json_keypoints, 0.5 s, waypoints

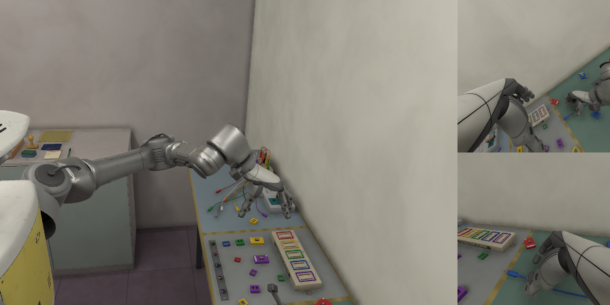R 736 141 33, -3 62 -78, 100 4 0, 9, tips 17 33 122, 18 69 124, 7 47 80, -11 43 71. L 636 225 334, 0 0 -100, -100 0 0, 104, tips 9 10 133, 25 -112 135, 7 -113 135, -11 -113 131. Base. Camera 370 -577 901, 18 89 -42, 98 -17 5
{"right": {"points": [738.5, 66.5, 127.6, 721.1, 140.3, 33.5, 749.9, 141.4, 33.4], "thumb": [16.8, 32.9, 122.2], "index": [18.2, 69.2, 123.6], "middle": [6.8, 46.7, 80.0], "ring": [-11.0, 43.4, 71.0]}, "left": {"points": [636.6, 224.8, 454.2, 574.5, 224.7, 334.3, 698.2, 224.7, 334.1], "thumb": [8.8, 9.9, 133.1], "index": [24.9, -112.5, 134.8], "middle": [6.5, -112.6, 135.3], "ring": [-11.3, -113.2, 131.3]}, "base": [0.0, 0.0, 0.000]}

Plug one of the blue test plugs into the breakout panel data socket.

{"right": {"points": [729.9, 114.7, 106.1, 715.1, 188.5, 11.5, 744.0, 188.6, 11.4], "thumb": [16.4, 33.1, 122.2], "index": [18.1, 68.9, 123.6], "middle": [6.2, 47.6, 78.8], "ring": [-10.7, 43.2, 70.9]}, "left": {"points": [636.4, 224.8, 454.7, 574.5, 224.9, 334.8, 698.2, 224.9, 334.7]}, "base": [0.0, -0.1, 0.000]}
